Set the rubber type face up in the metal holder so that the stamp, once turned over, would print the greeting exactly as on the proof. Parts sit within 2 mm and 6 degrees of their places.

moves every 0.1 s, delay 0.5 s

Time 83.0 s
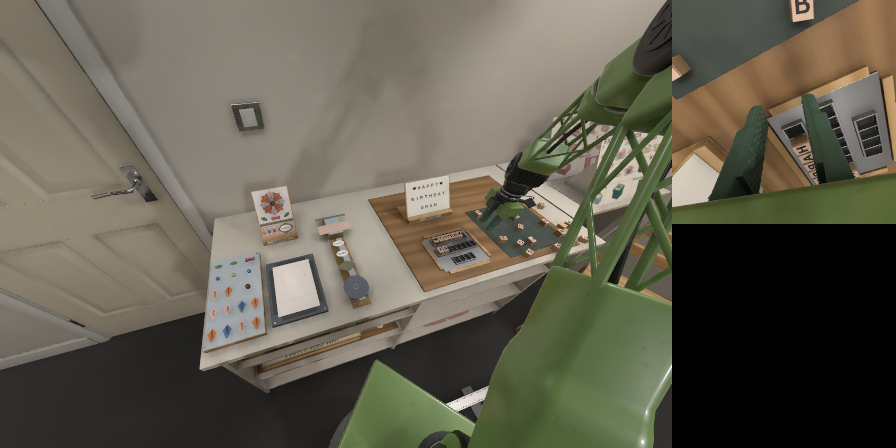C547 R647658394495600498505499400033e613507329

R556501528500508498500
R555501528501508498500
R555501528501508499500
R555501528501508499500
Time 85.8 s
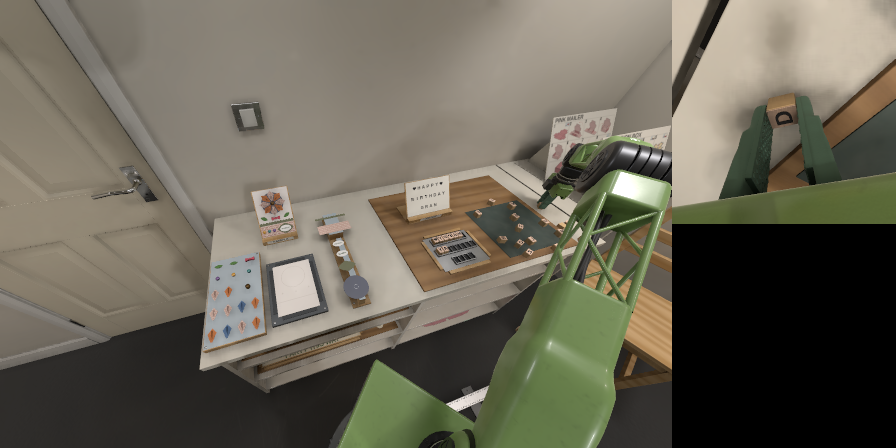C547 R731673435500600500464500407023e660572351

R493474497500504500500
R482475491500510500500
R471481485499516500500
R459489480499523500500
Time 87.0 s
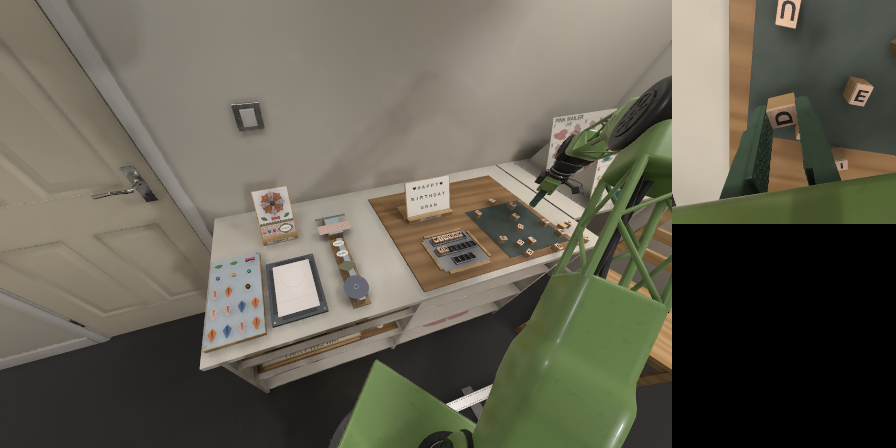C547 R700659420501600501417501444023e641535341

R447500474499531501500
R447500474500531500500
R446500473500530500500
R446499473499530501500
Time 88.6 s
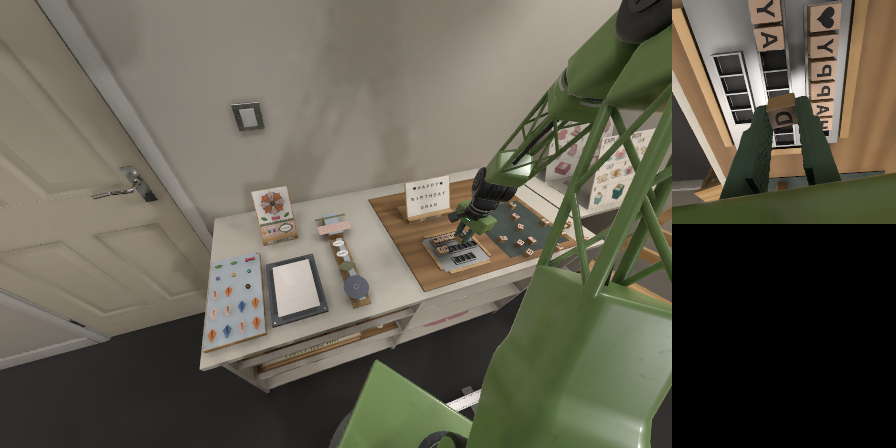C547 R609661375500600500465500594023e590496324

hold
R500501500
R500505500
R501510500499500501500
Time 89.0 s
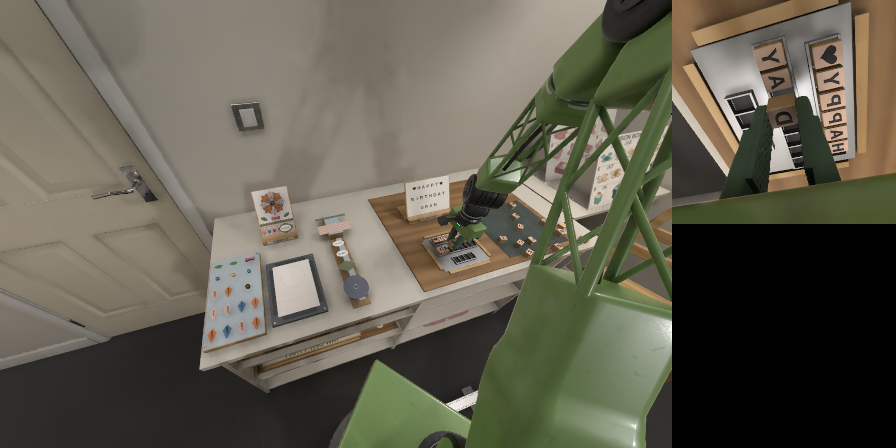C547 R605663373500600500472500596023e589496325

R501510500
R500508500500500500500
R499506499
R500507500
R501507500
R500506500
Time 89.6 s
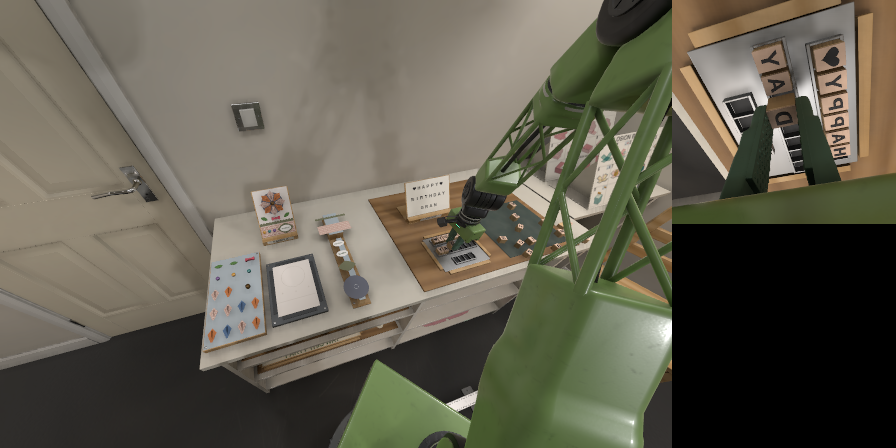C547 R605665373500600500472500596023e589497326

R500503500
R500501500
hold
hold
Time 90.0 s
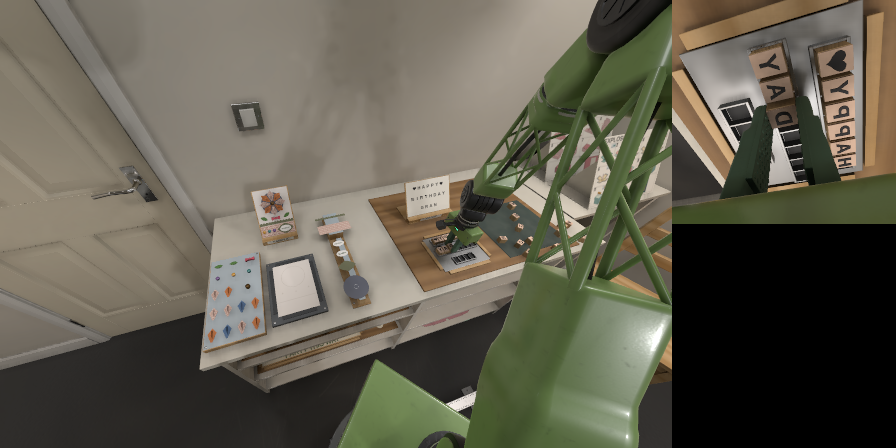C547 R605669373500600500472500596023e590500330

R500501500500500500510
hold
hold
hold
R500496500
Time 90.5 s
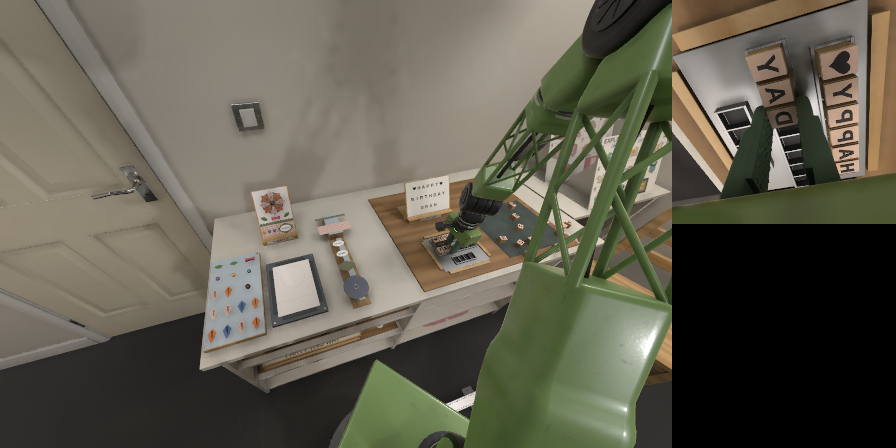C547 R605670373500600500472500596023e591500330

R500488500
R501480500500498500500
R504475501500496500500
R512477504500490500500
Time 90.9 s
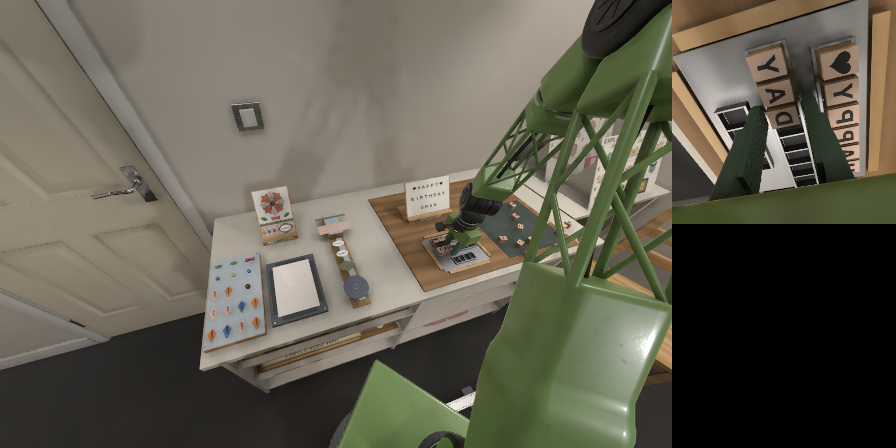C547 R605670373500600500472500596033e591500330

R523485509500481500500
R533494512500473500500
R539498513500468500500
R541500514500466500500
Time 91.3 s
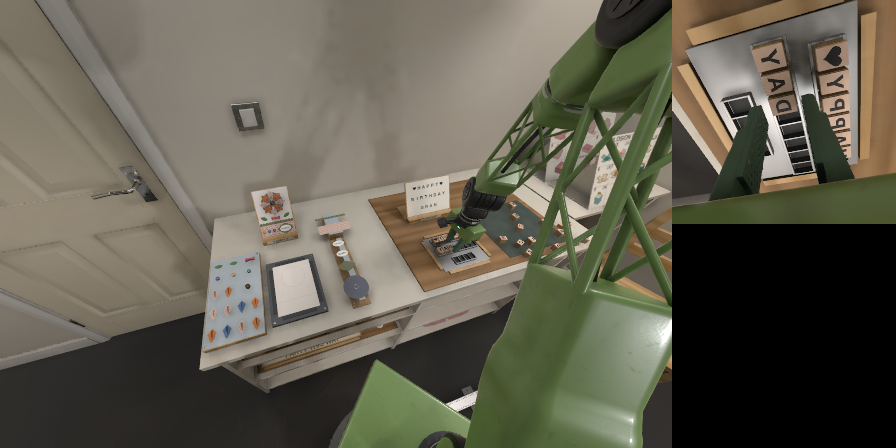C547 R605664373500600500470500595033e590497326

R542501515500466500500
R542500514500466500500
R541500513500465500500
R541500514501465499500
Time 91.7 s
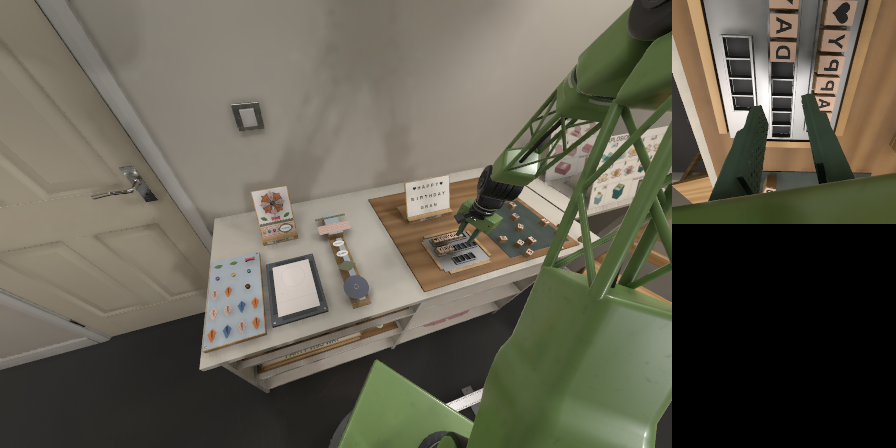C547 R619658378500600500436500577033e596496322

R541500514501465499500
R542500514500465500500
R543500515500464500500
R543502515501464499500
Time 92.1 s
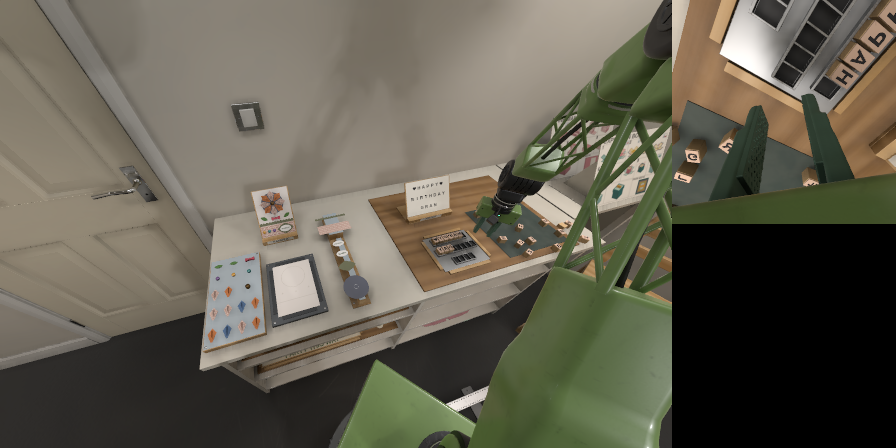C547 R638658384499600499406499534033e607501324

R543505515501464499500
R543507514500464500500
R541510514500466500500
R536512513500470499500
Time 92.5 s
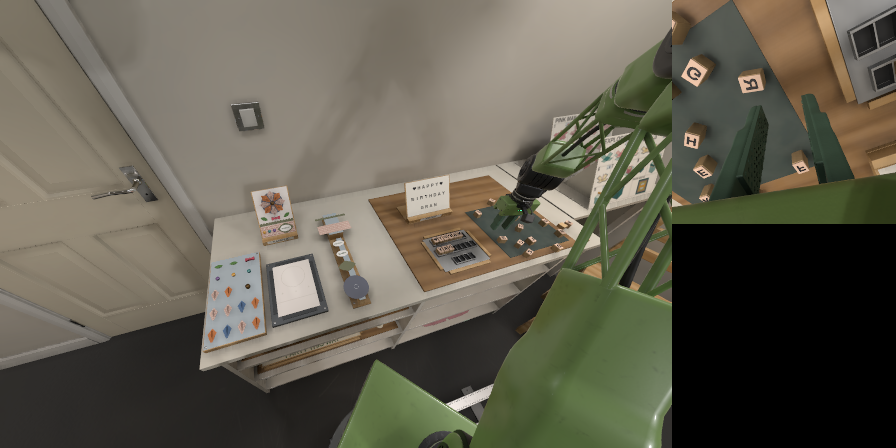C547 R656658390499600500402499480033e617507326

R527511509500477499500
R517509506501485500500
R509504503501493500500
R503502501500498499500
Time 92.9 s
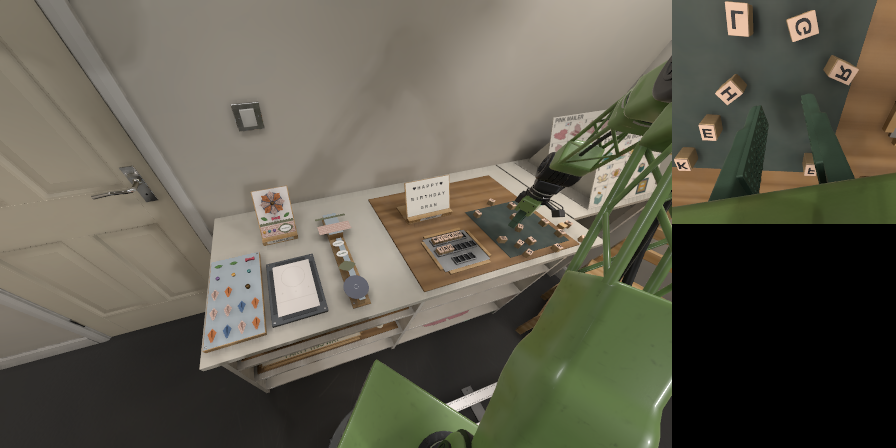C547 R675661396499600500426499433033e628516330

hold
hold
R500501500502500503500
R500503500503499506500
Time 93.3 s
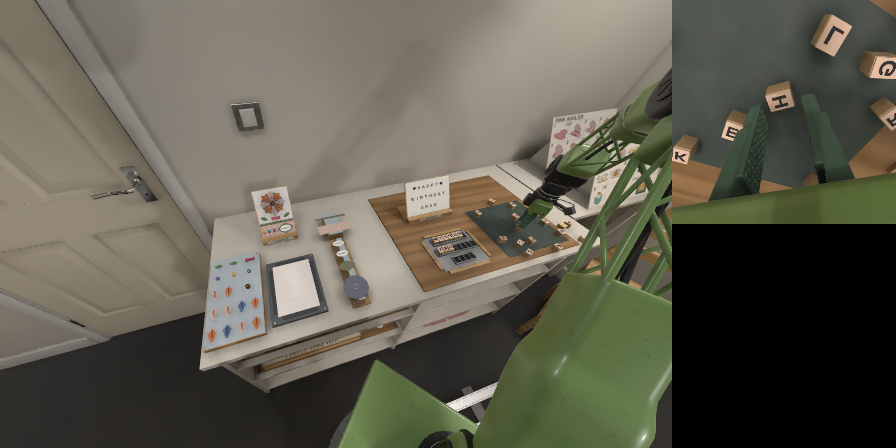C547 R684665399499600500445500416033e634521332

R501505499
R500507500501500502500
R499509501
R499511500
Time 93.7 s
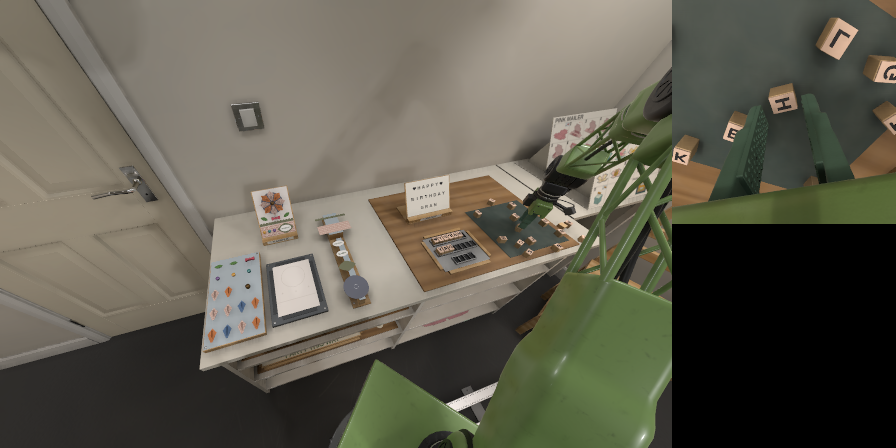C547 R684665399498600501445500416033e635521332

R499509500
R500504500500500500467
hold
hold
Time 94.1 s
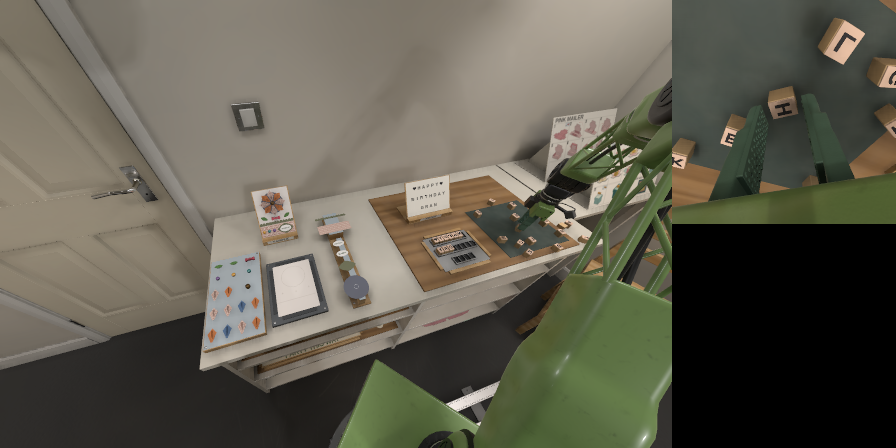C547 R684668399494600503446499416033e637524333

hold
R500499500
R500493500
R499485500
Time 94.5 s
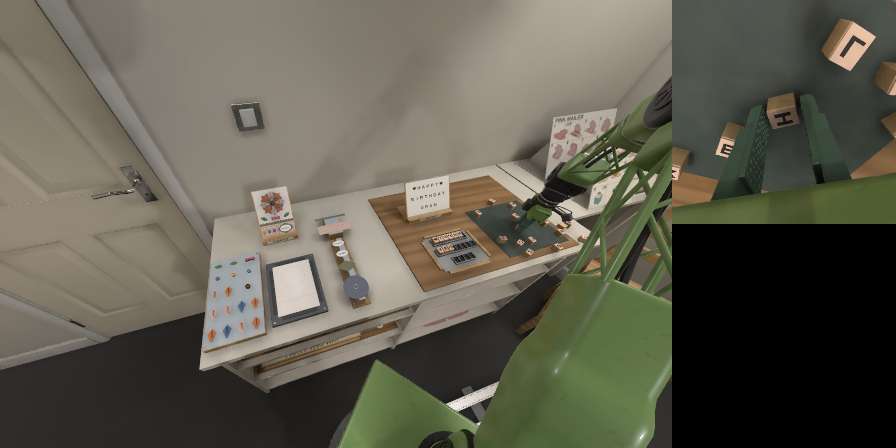C547 R684670399494600503446499416024e638525333

R497477499500502500500
R494474498499506500500
R484480494499515500500
R473490491498524500500
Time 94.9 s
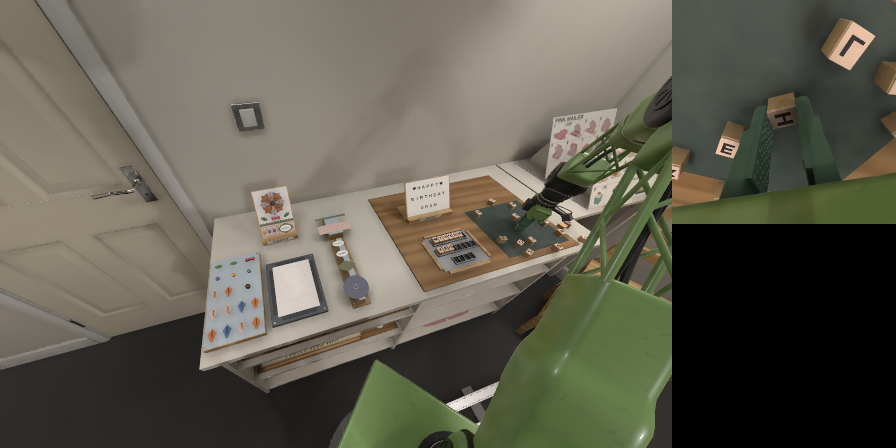C547 R684669399494600503446499416023e637524333

R466495489498529500500
R463499487498533500500
R461500486498535500500
R461500486498535500500
